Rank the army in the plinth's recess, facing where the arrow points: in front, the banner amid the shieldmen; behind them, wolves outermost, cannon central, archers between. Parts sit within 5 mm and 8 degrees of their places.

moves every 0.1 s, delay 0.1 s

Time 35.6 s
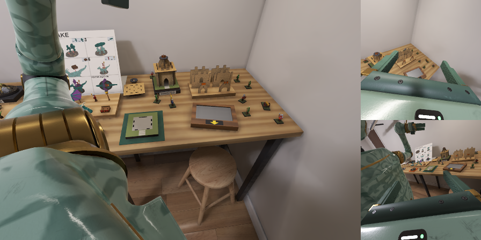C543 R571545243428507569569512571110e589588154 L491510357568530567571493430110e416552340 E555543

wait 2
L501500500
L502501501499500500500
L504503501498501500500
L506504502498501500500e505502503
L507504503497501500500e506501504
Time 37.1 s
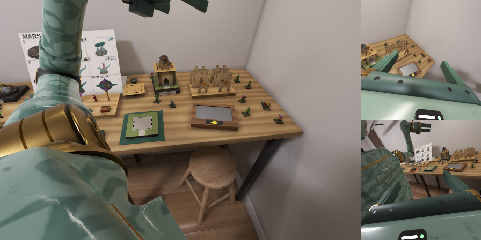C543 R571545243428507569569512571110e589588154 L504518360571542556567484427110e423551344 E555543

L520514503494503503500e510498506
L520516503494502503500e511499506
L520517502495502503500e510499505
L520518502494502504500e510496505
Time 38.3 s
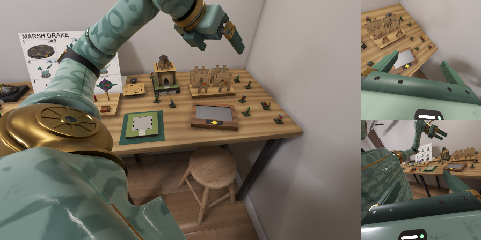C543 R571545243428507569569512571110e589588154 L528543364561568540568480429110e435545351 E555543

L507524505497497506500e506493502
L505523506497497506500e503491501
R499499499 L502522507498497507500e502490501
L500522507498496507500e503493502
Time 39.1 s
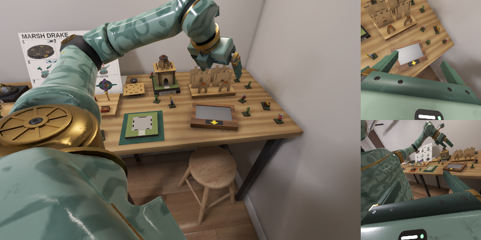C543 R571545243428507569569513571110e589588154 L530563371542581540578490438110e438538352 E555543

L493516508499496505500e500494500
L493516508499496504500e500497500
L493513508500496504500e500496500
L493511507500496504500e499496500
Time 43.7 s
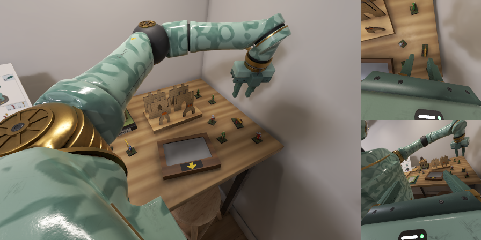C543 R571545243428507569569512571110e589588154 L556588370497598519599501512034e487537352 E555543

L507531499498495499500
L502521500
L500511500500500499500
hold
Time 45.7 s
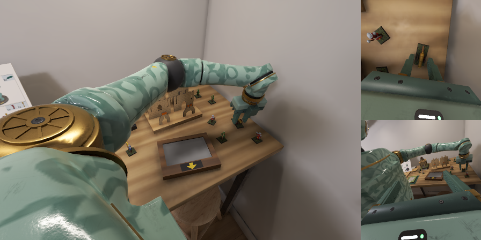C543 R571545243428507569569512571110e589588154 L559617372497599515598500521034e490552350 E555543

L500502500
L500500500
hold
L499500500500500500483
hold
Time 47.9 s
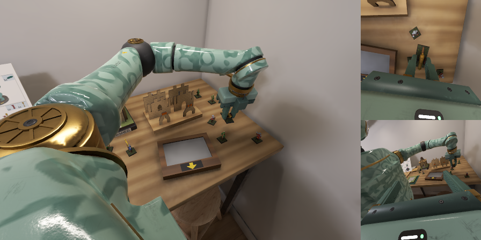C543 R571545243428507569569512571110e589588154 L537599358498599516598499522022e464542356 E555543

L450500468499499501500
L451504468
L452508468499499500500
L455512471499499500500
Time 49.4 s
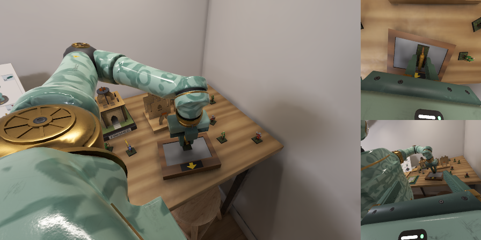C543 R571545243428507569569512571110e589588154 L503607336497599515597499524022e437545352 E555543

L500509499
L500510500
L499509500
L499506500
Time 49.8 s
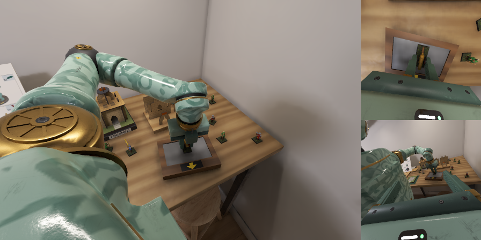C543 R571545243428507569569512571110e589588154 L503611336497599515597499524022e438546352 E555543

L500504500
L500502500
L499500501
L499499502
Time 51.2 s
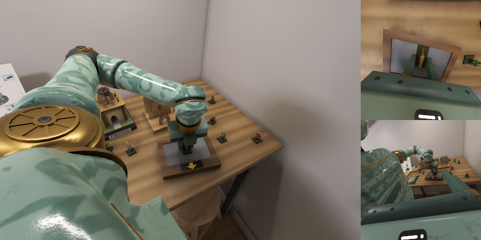C543 R571545243428507569569512571110e589588154 L503613337497599515597499524028e437546352 E555543

hold
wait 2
L500488499
L499476500
L498465502500499500500
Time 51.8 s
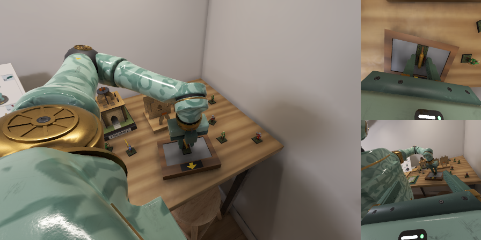C543 R571545243428507569569512571110e589588154 L503608337497599515597499524028e436545352 E555543

L496458506500496500500
L490456516499491500500
L484458528498486500500
L478464539497480499500
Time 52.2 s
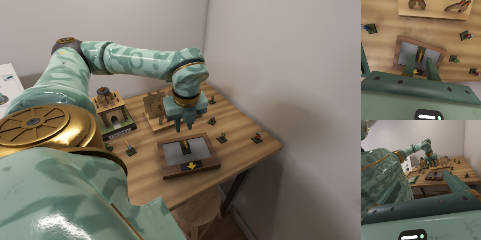C543 R571545243428507569569512571110e589588154 L499590344496599513594499535028e430540349 E555543

L474472547497476499500
L471480552498473499500
L470486553498472499500
L469493554498472498500
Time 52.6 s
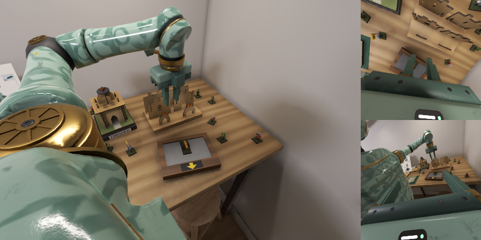C543 R571545243428507569569512571110e589588154 L488580365494600507573500568028e421538345 E555543

L469498555498472498500
L468504557499471498500
L469509555499472498500
L470515554499472498500
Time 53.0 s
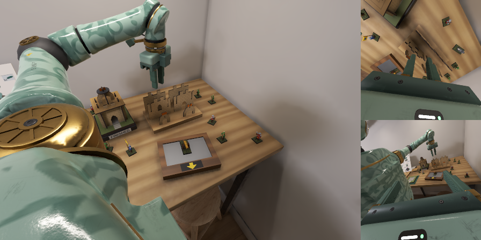C543 R571545243428507569569512571110e589588154 L475581389496600501539501592028e420538344 E555543

L472521552500474498500
L473530548501476498500
L476537542501478499500
L482539531501484499500
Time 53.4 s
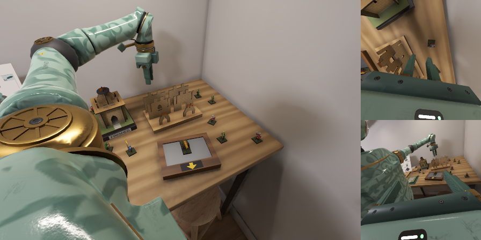C543 R571545243428507569569512571110e589588154 L464593409500600499504501600028e426540347 E555543

L489536519501490500500e510503506
L494529510501495500500
L497520505502498500500
L498512501
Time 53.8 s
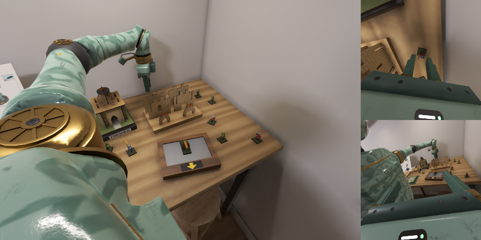C543 R571545243428507569569512571110e589588154 L461606414500600500495500600028e430542349 E555543

hold
hold
hold
hold
L501505501500499500500
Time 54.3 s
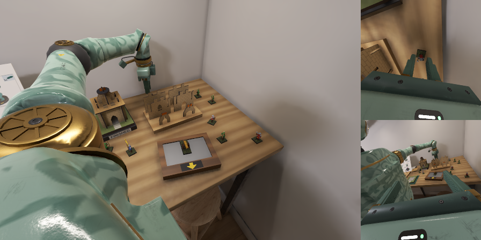C543 R571545243428507569569512571110e589588154 L461607414500600500495500600028e430542349 E555543

L502510502500498500500
L501511501
L500509500
L500508500
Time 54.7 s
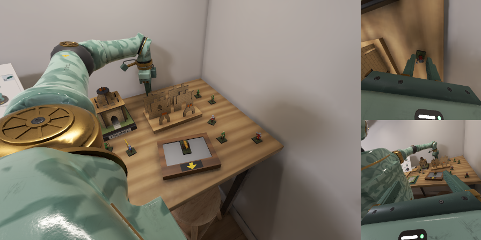C543 R571545243428507569569512571110e589588154 L461611415500600500493500600028e432543350 E555543

L500509500
L500507500
hold
hold
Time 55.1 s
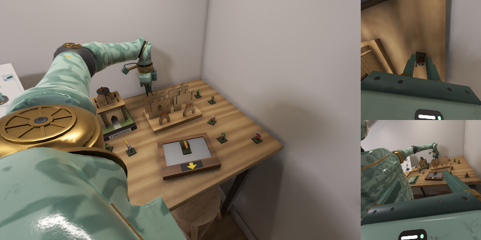C543 R571545243428507569569512571110e589588154 L461614415500600500493500600028e432544350 E555543

L500500499500500500484
hold
hold
hold
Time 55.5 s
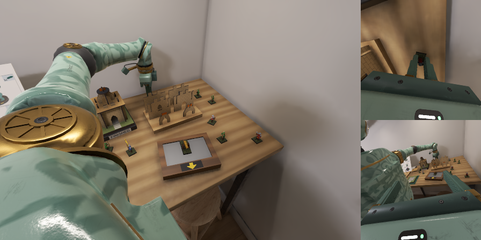C543 R571545243428507569569512571110e589588154 L461614415500600500493500600016e432544350 E555543

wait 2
L499488500500500500508
L499476500
L500464499
L501457497500501500500
L506456490499505500500
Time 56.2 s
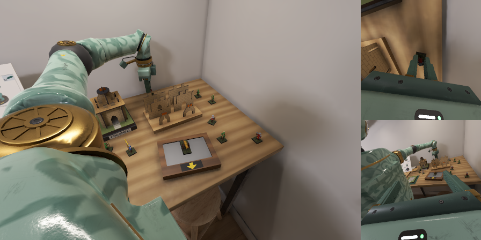C543 R571545243428507569569512571110e589588154 L461603415500600500493500600017e430541349 E555543

L513459481499509500500
L522465469500514500500
L528472459500519500500
L531478453500523500500
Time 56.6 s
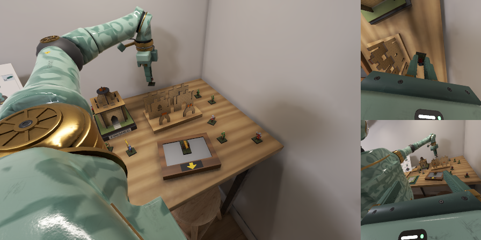C543 R571545243428507569569512571110e589588154 L468586405500600501510499600017e424539346 E555543

L534483451499525500500
L535489449499525500500
L536493449499525500500
L537496447499525500500
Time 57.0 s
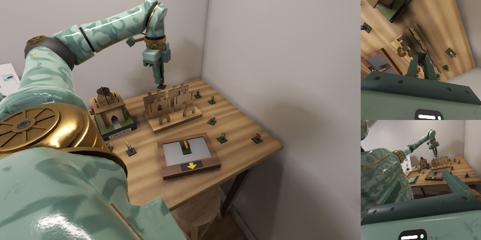C543 R571545243428507569569512571110e589588154 L483580384500600501544499590017e423538345 E555543

L537498447499525500500
L536502447499525500500
L536505447499526500500e521498511
L536508448499526500500e526496512
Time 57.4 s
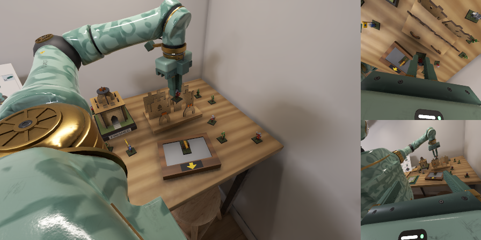C543 R571545243428507569569512571110e589588154 L498579362500600501574499567017e430538349 E555543

L536511449499525500500
L535518450499524500500
L532523454499522499500
L524525464499517499500
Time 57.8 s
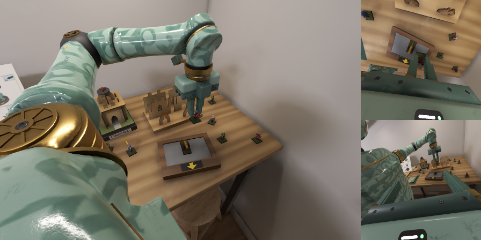C543 R571545243428507569569513571110e589588154 L513586341500600501593500536017e444539354 E555543

L515525477499511499500
L508521487499506500500
L503514494
L500507498
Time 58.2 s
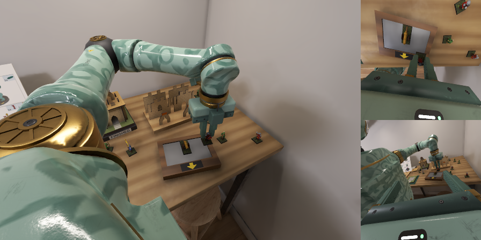C543 R571545243428507569569512571110e589588154 L519595332500600500597500523017e451542355 E555543

hold
hold
L500500499
hold
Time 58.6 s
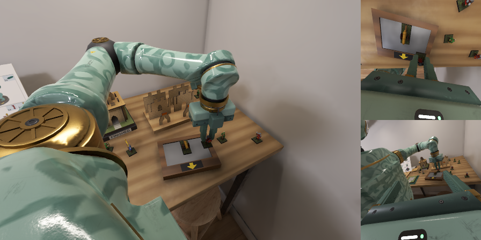C543 R571545243428507569569512571110e589588154 L519596332500600500597500523017e450542355 E555543

hold
hold
L500508500500500500505
L501516500
L501518500
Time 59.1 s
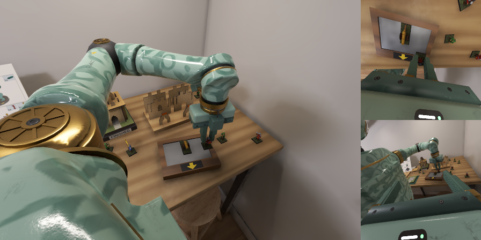C543 R571545243428507569569512571110e589588154 L519600332500600500597500523016e451544355 E555543

L500517500
L499515499
L500514499
L500510500e501501500
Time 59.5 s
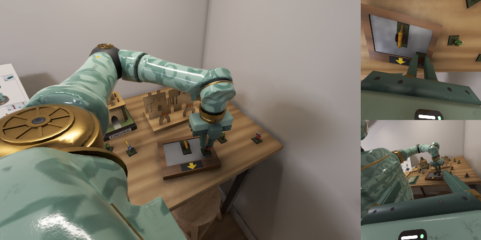C543 R571545243428507569569512571110e589588154 L520607332500600500597500523016e451547355 E555543

L500507500e499499501
L500504500
hold
L501500499
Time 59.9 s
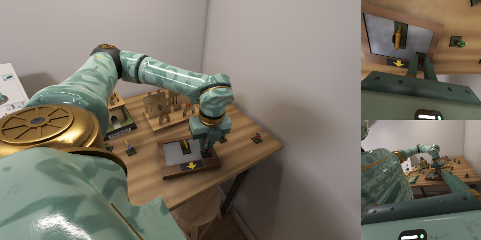C543 R571545243428507569569512571110e589588154 L520609332500600500597500523016e451546355 E555543

L503500498
L502500498
L501501499
hold
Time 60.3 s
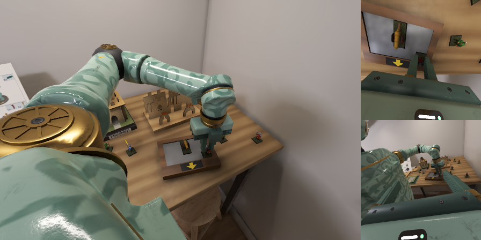C543 R571545243428507569569512571110e590588154 L520609331500600500597500523016e452546355 E555543

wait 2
L501500499500501499510
L501499499500501499505
L500499499500500500500
hold
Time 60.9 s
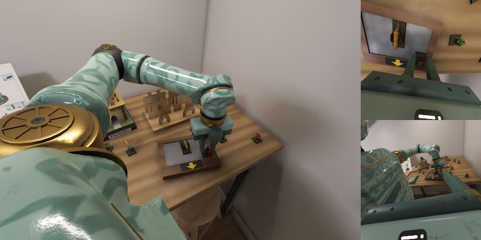C543 R571545243428507569569513571110e589588154 L520609331501600500597500522021e452546355 E555543

hold
hold
hold
hold
L499488500
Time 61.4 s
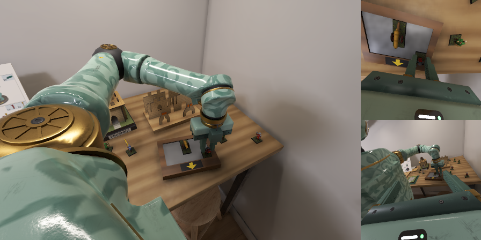C543 R571545243428507569569512571110e589588154 L520609331500600500597500523021e452546355 E555543

L499476500500500500505
L500464500
L499456502500501500500
L496457511501504500500
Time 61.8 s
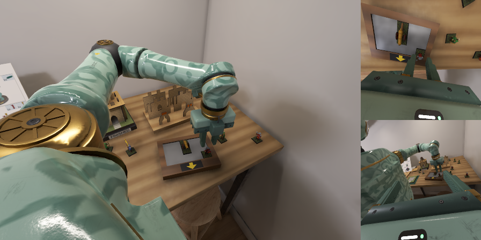C543 R571545243428507569569512571110e589588154 L520597331501600500597499522026e451541355 E555543

L493462523502508501500
L489470539503513501500
L485476551505517501500
L483482558506519500500
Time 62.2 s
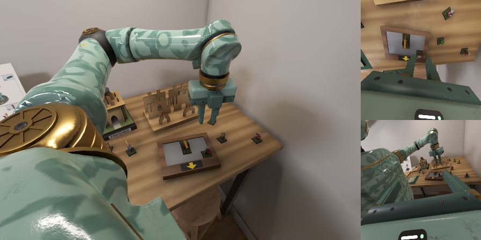C543 R571545243428507569569512571110e589588154 L517582344500600503600499507026e444535354 E555543

L483487561506520500500
L482493562507521500500
L482497562507521499500
L482500563507520499500
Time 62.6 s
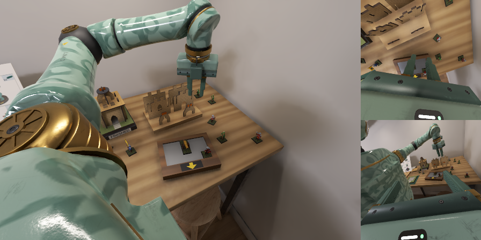C543 R571545243428507569569512571110e589588154 L509577370504599511597499477026e436535352 E555543

L482503563507520499500
L483508562506521498500
L483512562506521497500
L483517560506519497500e502500501
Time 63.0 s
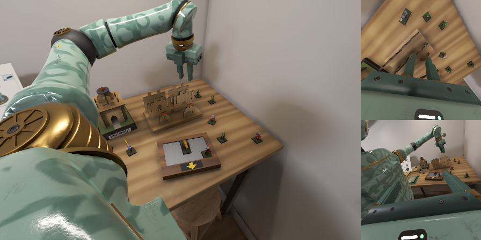C543 R571545243428507569569512571110e589588154 L502579397511598516586499448026e435537351 E555543

L484522557506518497500
L486528549505516497500
L489536540504513498500
L493538526503508498500
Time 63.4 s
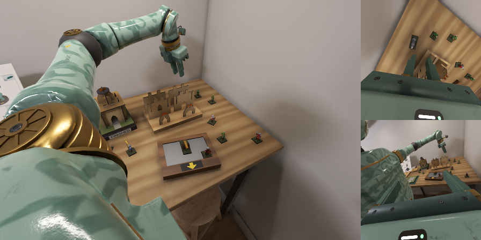C543 R571545243428507569569512571110e589588154 L496590420520596518570499428026e441538353 E555543

L497536512502504499500
L499530503
L500523500
L500513500501500500500
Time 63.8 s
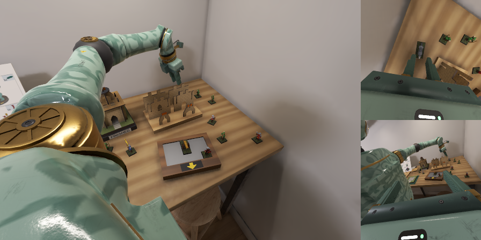C543 R571545243428507569569512571110e589588154 L495604425522596518565499424026e444543354 E555543

hold
hold
hold
hold
L502507502500497500500
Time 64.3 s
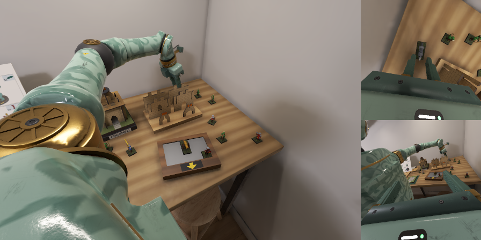C543 R571545243428507569569512571110e589588154 L495606425522596519565500424026e444543354 E555543

L504514504500495500500
L505517505
L504516504500499500500
L503513502
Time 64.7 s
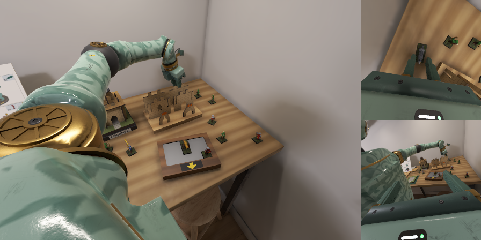C543 R571545243428507569569513571110e589588154 L496612426521596520568500427026e448546355 E555543

L502510502
L501506501
L501503500
hold
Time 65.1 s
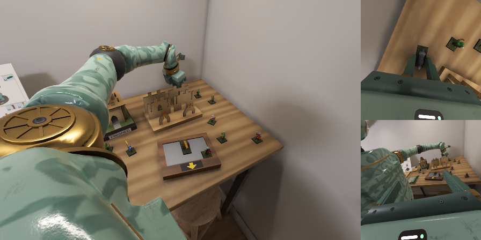C543 R571545243428507569569512571110e589588154 L497616427521596520569500427026e450547355 E555543

hold
L500499500500500500483
hold
hold
